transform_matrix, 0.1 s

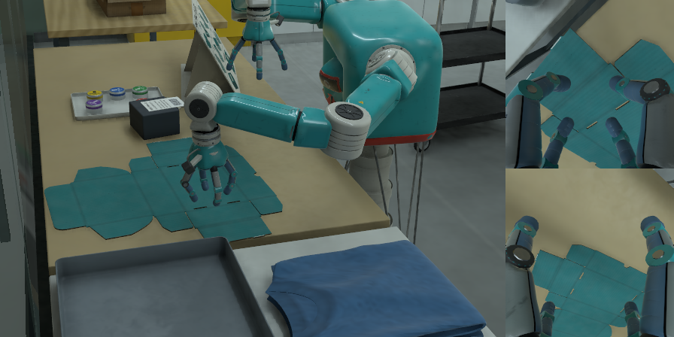R 349 63 1029, 0 0 -100, 0 100 0, 126, tips 0 -73 123, 72 0 123, 0 72 123, -72 0 123. L 481 493 887, -6 -2 -100, 95 30 -7, 58, tips 0 36 123, 35 0 123, 0 -35 123, -35 0 123. Base. Camera 511 1844 1629, -8 -89 -45, -100 8 2
right matrix: -1.000 0.001 -0.001 0.349 0.001 1.000 0.000 0.063 0.001 0.000 -1.000 1.029; gripper: 0.126; thumb: 0.000 -0.073 0.123; index: 0.072 0.000 0.123; middle: 0.000 0.072 0.123; ring: -0.072 0.000 0.123
left matrix: -0.299 0.952 -0.064 0.481 0.954 0.299 -0.018 0.493 0.002 -0.066 -0.998 0.887; gripper: 0.058; thumb: 0.000 0.036 0.123; index: 0.035 0.000 0.123; middle: 0.000 -0.035 0.123; ring: -0.035 0.000 0.123
base: 0.000 0.000 0.000

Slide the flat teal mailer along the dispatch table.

right matrix: -1.000 0.001 0.000 0.349 0.001 1.000 0.000 0.063 0.000 0.000 -1.000 1.029
left matrix: -0.299 0.952 -0.064 0.482 0.954 0.299 -0.018 0.494 0.002 -0.066 -0.998 0.867; index: 0.036 0.000 0.123; middle: 0.000 -0.036 0.123; ring: -0.036 0.000 0.123
